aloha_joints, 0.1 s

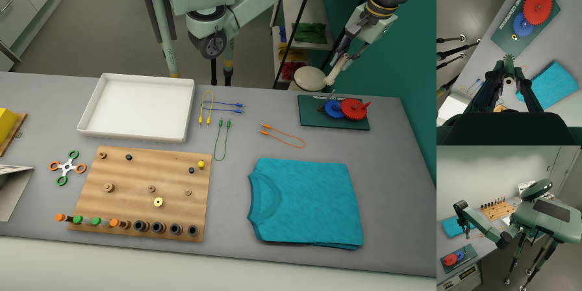R joints -101 111 65 94 64 112 70, 526 341 283, -1 -1 -100, 96 29 -1, 20. Torso joints 619. Base. Camera 875 -183 720, -42 14 -90, 33 95 0
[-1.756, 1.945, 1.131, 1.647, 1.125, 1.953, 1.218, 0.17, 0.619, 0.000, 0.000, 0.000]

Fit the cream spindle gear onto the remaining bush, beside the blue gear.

[-1.746, 1.942, 1.206, 1.542, 1.191, 1.923, 1.348, 0.00, 0.620, 0.000, 0.000, 0.000]
